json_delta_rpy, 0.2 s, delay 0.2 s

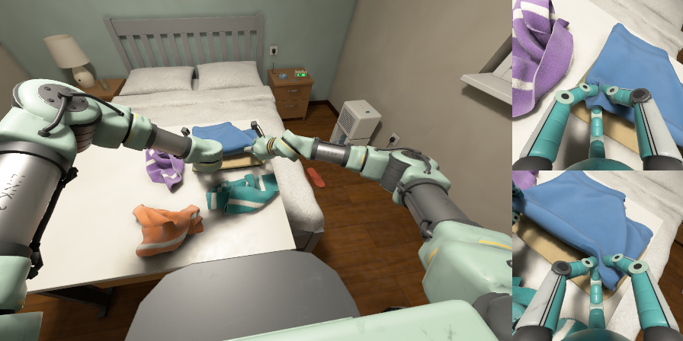R 666 -72 908, 69 42 -60, 33 -91 -26, 2, tips 0 -7 145, 11 10 145, -6 0 143. L 664 124 908, 74 25 -63, 66 -48 58, 6, tips 0 13 144, 7 -1 145, -10 -8 143. Base. Head -8 48. Camera 106 -12 1409, 66 -9 -75, -14 -99 0

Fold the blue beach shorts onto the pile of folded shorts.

{"right": {"position": {"x": -5.1, "y": 0.2, "z": -5.6}, "rotation": {"roll": 0.3, "pitch": 0.5, "yaw": 0.0}, "grip": 0.18}, "left": {"position": {"x": -5.8, "y": 0.0, "z": -6.1}, "rotation": {"roll": -0.3, "pitch": 0.5, "yaw": 0.0}, "grip": 0.14}}
